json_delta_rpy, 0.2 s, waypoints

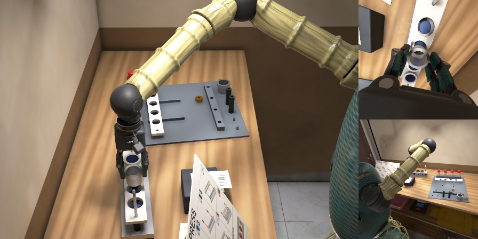R 730 183 142, 0 0 -100, 88 47 0, 49. Base. Camera 200 1129 1088, 31 -75 -59, -93 -37 -2

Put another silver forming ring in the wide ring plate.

{"arm": {"position": {"x": -2.4, "y": 6.8, "z": -12.6}, "grip": 0.35}, "base": {"forward": 0.5, "left": 0.0, "turn_left": 0.0}}
